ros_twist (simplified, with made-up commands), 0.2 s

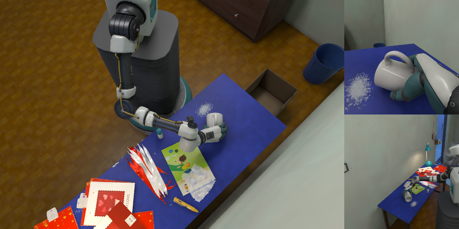R 478 -330 37, 4 60 -80, 93 26 24, 74, tips 17 4 125, 21 94 125, 4 92 126, -12 89 122, -28 88 109. Camera 440 -782 1205, -15 36 -92, 96 28 -5

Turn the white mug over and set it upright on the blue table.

twist: {linear: {x: 0.001, y: -0.001, z: -0.001}, angular: {x: 0.00, y: 0.00, z: 0.00}}
gripper: {position: 0.083}
thumb: {thumb_x: 0.000, thumb_y: -0.042, thumb_z: 0.000}
index: {index_x: 0.000, index_y: 0.037, index_z: -0.001}
middle: {middle_x: 0.000, middle_y: 0.035, middle_z: -0.001}
ring: {ring_x: 0.000, ring_y: 0.034, ring_z: 0.000}
little: {little_x: 0.000, little_y: 0.037, little_z: -0.015}
